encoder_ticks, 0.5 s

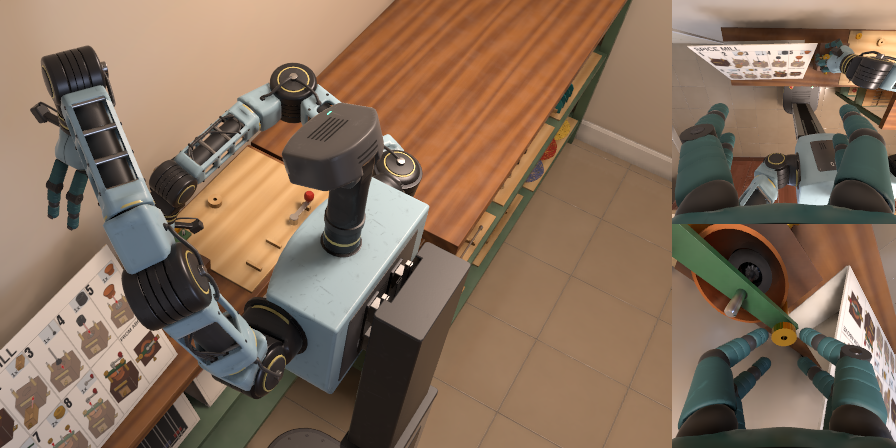R joints 98 20 -102 102 84 -63 -52, 458 46 171, 21 26 -94, -73 68 2, 31, tips 18 -24 131, 19 24 131, -19 23 131, -19 -23 131. L joints 170 24 -138 71 -27 115 -60, 376 213 583, 0 0 -100, 0 -100 0, 112, tips 19 66 131, 19 -66 131, -19 -66 131, -19 66 131. Torso joints 776. Base. Camera -318 835 1572, 27 -59 -76, -85 -51 9
3163,2272,884,3212,3008,1334,1457,31,18,-24,131,19,24,131,-19,23,131,-19,-23,131,3984,2323,476,2861,1738,3353,1360,112,19,66,131,19,-66,131,-19,-66,131,-19,66,131,776,0,0,2048

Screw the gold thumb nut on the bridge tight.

3167,2257,880,3205,3004,1321,1468,14,18,-13,131,19,12,131,-19,12,131,-19,-12,131,3984,2324,476,2861,1738,3353,1360,112,19,66,131,19,-66,131,-19,-66,131,-19,66,131,776,0,0,2048
